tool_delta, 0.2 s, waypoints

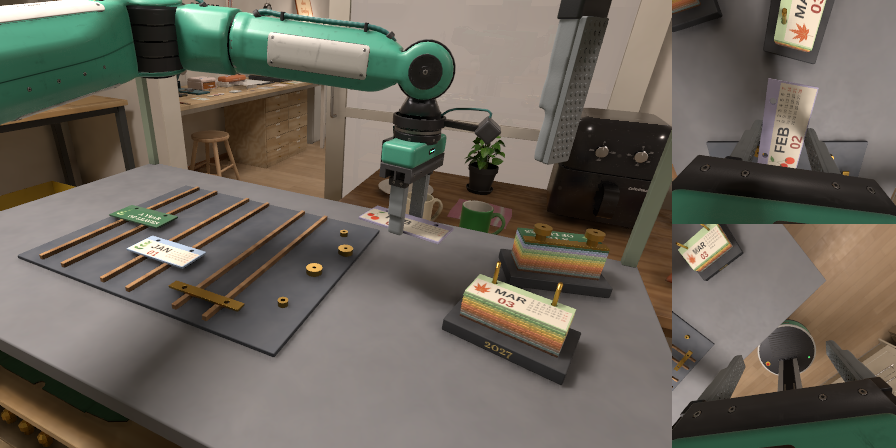R 159 53 179, 0 100 0, 51 0 -86, 110. L 115 251 555, 0 100 0, -58 -1 -82, 57. Base. Camera 387, 2 43 90, 100 -4 0

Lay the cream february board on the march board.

R500500500500500500500 L561501499500500502489 B500500500
